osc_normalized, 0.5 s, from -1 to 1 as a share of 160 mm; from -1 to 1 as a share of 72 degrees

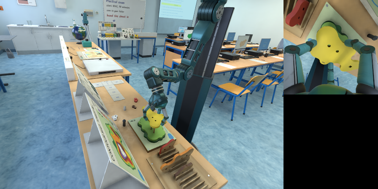R 453 -75 931, -1 0 -100, -37 -93 0, 87, tips 0 -51 152, 44 25 152, -47 27 152. Base. Camera 1022 147 1407, -76 -43 -49, -53 85 7

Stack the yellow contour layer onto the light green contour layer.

[0.000, 0.001, -0.147, 0.000, 0.000, 0.000, 0.02, 0.000, 0.000, 0.000, 0.006, 0.000, 0.000, 0.000, 0.000, 0.000, 0.000, 0.000, 0.000]
